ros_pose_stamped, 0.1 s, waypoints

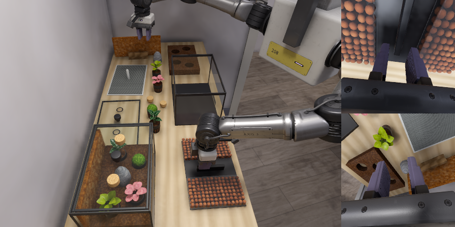R 530 -481 247, 0 0 -100, 68 -74 0, 32. L 636 143 58, 0 0 -100, 48 88 0, 30. Base. Camera 976 468 739, -38 -61 -70, -85 53 0
right_pose: {position: {x: 0.5302, y: -0.4811, z: 0.2468}, orientation: {x: -0.932, y: -0.363, z: 0.000, w: 0.002}}
right_gripper: {position: 0.0319}
left_pose: {position: {x: 0.6364, y: 0.1425, z: 0.0581}, orientation: {x: -0.245, y: -0.969, z: -0.002, w: 0.000}}
left_gripper: {position: 0.0298}
base: {forward: 0.0000, left: 0.0000, turn_left: 0.000}

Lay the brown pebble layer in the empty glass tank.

right_pose: {position: {x: 0.5297, y: -0.4809, z: 0.2464}, orientation: {x: -0.932, y: -0.363, z: 0.000, w: 0.002}}
left_pose: {position: {x: 0.6369, y: 0.1434, z: 0.0461}, orientation: {x: -0.244, y: -0.970, z: 0.002, w: -0.001}}
base: {forward: 0.0000, left: 0.0001, turn_left: 0.000}
